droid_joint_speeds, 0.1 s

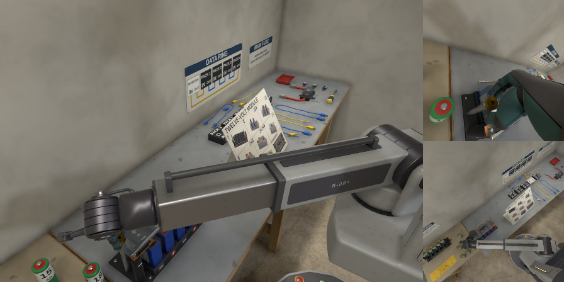R joints -50 90 220 -37 -93 93, 590 471 152, 0 -1 -100, 72 -69 0, 34, tips 14 22 122, 23 69 123, 6 71 123, -8 28 67, -17 31 59. Torso joints 698. Base. Camera 128 723 762, 46 -69 -55, -83 -55 0

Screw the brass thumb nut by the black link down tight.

[0.16, 0.01, -0.208, 0.39, 1.32, -1.81, 0.63, 0.000, 0.000, 0.000, 0.000, 0.000, 0.000, 0.000, 0.000, 0.000, 0.000, 0.000, 0.000, -0.004, 0.008, 0.053, 0.000, 0.000, 0.000, 0.00]
